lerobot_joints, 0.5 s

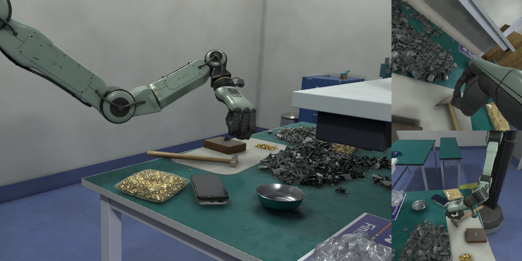R joints -21 47 71 -45 -108 64, 750 111 75, -1 -11 -99, 47 -88 9, 0, tips 22 48 128, 25 64 130, 8 53 78, -14 51 69. Torso joints 458. Camera 554 -1070 370, 5 97 -22, 100 -4 4
{"j1.pos": -21.4, "j2.pos": 46.7, "j3.pos": 70.5, "j4.pos": -45.1, "j5.pos": -108.3, "j6.pos": 63.9, "grip.pos": 0, "thumb_x.pos": 22.2, "thumb_y.pos": 47.7, "thumb_z.pos": 128.4, "index_x.pos": 25.1, "index_y.pos": 63.7, "index_z.pos": 130.4, "middle_x.pos": 8.3, "middle_y.pos": 53.5, "middle_z.pos": 78.1, "ring_x.pos": -13.6, "ring_y.pos": 50.7, "ring_z.pos": 68.9, "t1.pos": 458.0}

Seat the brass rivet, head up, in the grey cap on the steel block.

{"j1.pos": -29.9, "j2.pos": 47.1, "j3.pos": 69.0, "j4.pos": -43.4, "j5.pos": -106.9, "j6.pos": 77.3, "grip.pos": 0, "thumb_x.pos": 22.2, "thumb_y.pos": 49.7, "thumb_z.pos": 127.4, "index_x.pos": 25.3, "index_y.pos": 60.9, "index_z.pos": 129.2, "middle_x.pos": 8.3, "middle_y.pos": 53.5, "middle_z.pos": 78.0, "ring_x.pos": -13.6, "ring_y.pos": 50.0, "ring_z.pos": 69.4, "t1.pos": 458.0}
